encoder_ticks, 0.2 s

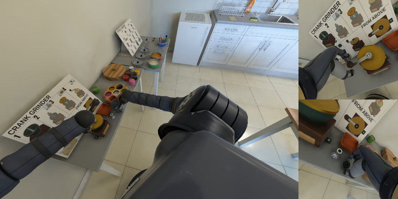R joints 17 36 -28 80 40 -45 -2, 559 -290 17, 0 0 -100, 95 30 0, 17, tips 15 24 124, 15 67 126, 7 45 63, -10 43 56, -22 42 51. L joints 71 3 -100 85 37 -92 113, 520 -52 150, 0 0 -100, -91 -40 0, 34, tips 15 -21 124, 24 -70 125, 6 -71 125, -10 -40 66, -21 -39 60. Torso joints 825. Base. Camera 95 -61 730, 37 -50 -78, -80 -59 0
2242,2452,1729,2961,2506,1532,2028,17,15,24,124,15,67,126,7,45,63,-10,43,56,-22,42,51,2857,2077,909,3021,2474,997,3337,34,15,-21,124,24,-70,125,6,-71,125,-10,-40,66,-21,-39,60,825,0,0,2048

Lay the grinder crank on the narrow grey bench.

2242,2453,1730,2963,2507,1530,2029,27,15,18,124,15,76,126,7,43,70,-10,40,61,-22,40,54,2853,2075,909,3014,2471,997,3340,28,15,-25,124,24,-65,125,6,-67,125,-10,-41,66,-21,-39,60,825,0,0,2048
